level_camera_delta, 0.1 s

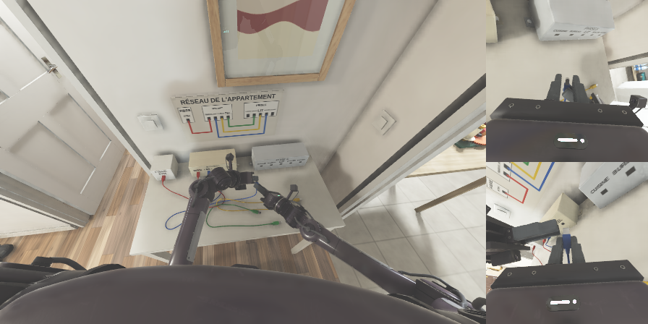R 67 652 366, -61 24 75, 63 73 28, 14. L 46 625 390, 61 67 42, 79 -56 -26, 20. Base. Head 5 52. Camera 739, 0 79 61, 100 0 0

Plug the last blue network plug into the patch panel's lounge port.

R517500507497501491486 L467478492498497505503 B500500500 E500500
